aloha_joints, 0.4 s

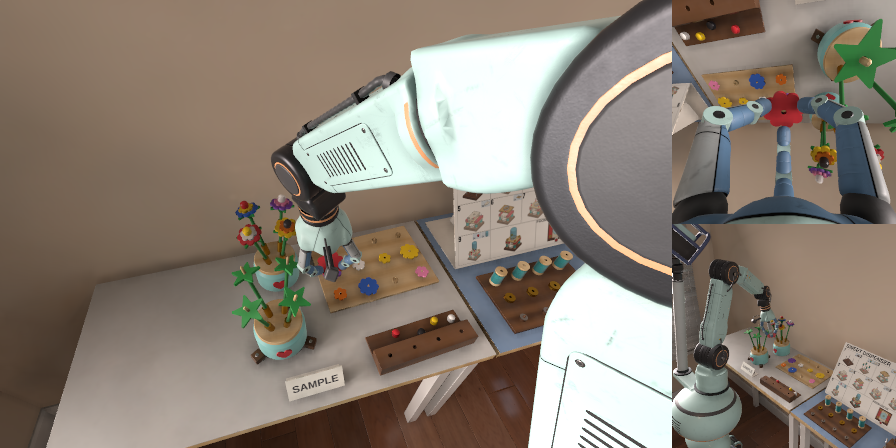R joints -18 7 114 -15 49 -26, 412 95 1050, 12 -12 -99, 60 80 -3, 36, tips 0 -25 146, 23 13 146, -24 13 147. Torso joints 281. Base. Head -16 46. Camera 50 188 1533, 67 -19 -72, -28 -96 0
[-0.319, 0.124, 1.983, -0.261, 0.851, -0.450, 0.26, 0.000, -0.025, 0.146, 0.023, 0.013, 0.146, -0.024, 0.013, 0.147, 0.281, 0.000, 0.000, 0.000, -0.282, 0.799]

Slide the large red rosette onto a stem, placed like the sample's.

[-0.581, 0.104, 1.898, -0.346, 1.009, -0.098, 0.15, 0.000, -0.015, 0.143, 0.009, 0.005, 0.141, -0.009, 0.005, 0.141, 0.281, 0.000, 0.000, 0.000, -0.282, 0.797]
